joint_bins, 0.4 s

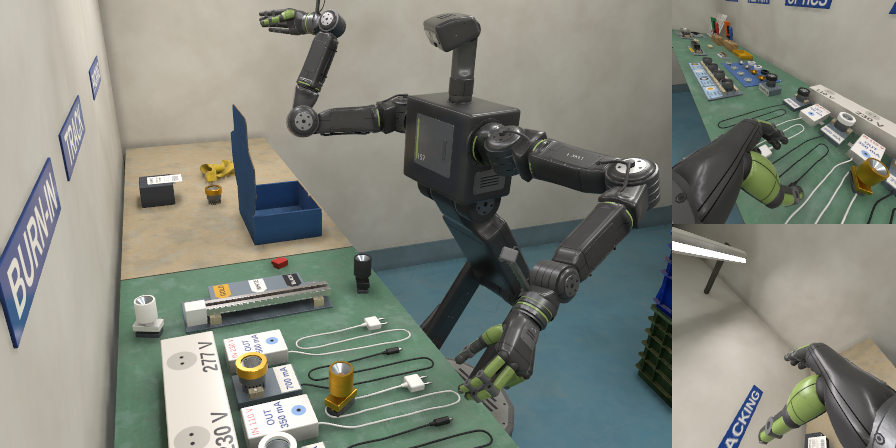R joints 84 16 17 120 -38 -100 56, 376 -509 602, 94 -34 -9, -33 -94 10, 96, tips 15 -12 123, 21 106 124, 4 106 125, -13 107 122, -28 104 102. L joints 60 97 -82 87 -98 11 -104, 472 620 117, 62 -38 -68, -52 -85 0, 65, tips 15 -7 124, 24 -87 126, 6 -87 125, -10 -40 66, -21 -39 59. Torso joints 439. Base. Camera 1004 1182 714, -42 -81 -40, -89 46 0

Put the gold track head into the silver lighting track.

128 128 127 128 127 128 128 255 128 128 128 128 128 128 128 128 128 128 128 128 128 128 128 130 116 137 124 134 138 116 174 128 128 128 128 128 128 128 128 128 128 128 128 128 128 128 128 128 128 128
